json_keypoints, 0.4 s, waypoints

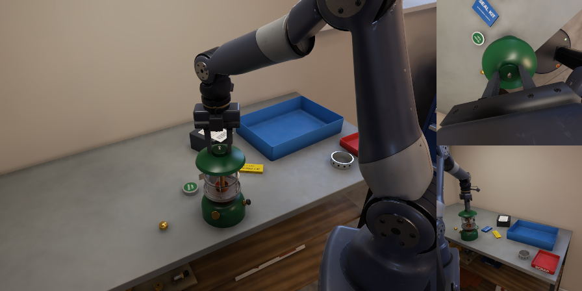R 460 -182 239, 0 0 -100, -97 -25 0, 41. Base. Camera 232 449 710, 28 -77 -57, -95 -31 -6
{"arm": {"points": [460.0, -181.6, 359.1, 489.6, -174.7, 239.0, 430.1, -189.7, 239.2]}, "base": [0.0, 0.0, 0.000]}

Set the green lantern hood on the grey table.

{"arm": {"points": [463.0, -181.3, 412.7, 489.0, -175.3, 292.7, 436.9, -188.5, 292.8]}, "base": [0.1, 0.2, 0.000]}
